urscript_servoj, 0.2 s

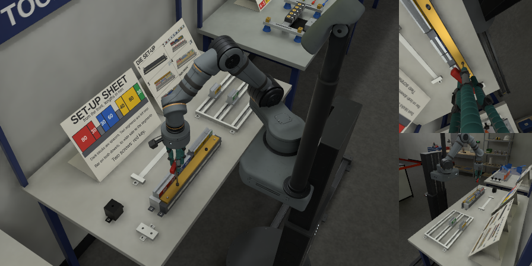R joints 33 -92 31 107 -12 49 121, 376 224 1045, -1 1 -100, -97 -24 1, 27. Torso joints 884. Base. Camera -223 1033 2295, 36 -58 -73, -85 -53 0
servoj([0.5802, -1.6009, 0.5419, 1.8663, -0.2052, 0.8519, 2.1176])
rq_move(202)
set_torso([0.884])
set_base([0.000, 0.000, 0.0000])

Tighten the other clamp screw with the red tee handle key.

servoj([0.6345, -1.6570, 0.5722, 1.8113, -0.2212, 0.8893, 2.5840])
rq_move(221)
